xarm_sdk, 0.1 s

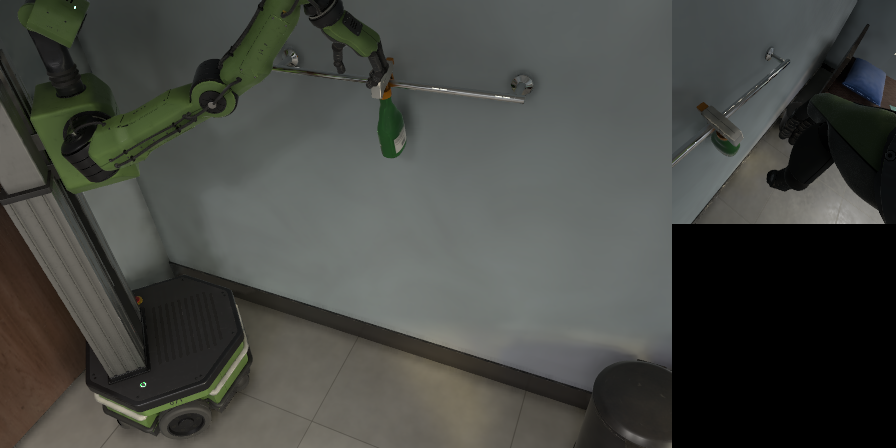R 630 -364 1172, -3 32 -95, 83 -52 -20, 47, tips 15 16 124, 21 78 125, 4 78 125, -12 78 122. Camera 299 -1367 1684, 18 74 -65, 94 -32 -11
arm.set_servo_cartesian([629.6, -364.0, 1171.8, -168.1, -14.6, 54.7])
arm.set_gripper_position(417)
arm.move_thumb(15.4, 15.7, 124.0)
arm.move_index(21.4, 77.6, 125.4)
arm.move_middle(3.6, 78.0, 124.7)
arm.move_ring(-12.4, 78.1, 121.7)

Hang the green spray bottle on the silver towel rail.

arm.set_servo_cartesian([627.7, -365.2, 1170.6, -167.8, -14.3, 54.7])
arm.set_gripper_position(420)
arm.move_thumb(15.4, 15.1, 124.1)
arm.move_index(21.4, 78.4, 125.1)
arm.move_middle(3.6, 78.2, 124.8)
arm.move_ring(-12.3, 77.8, 121.9)
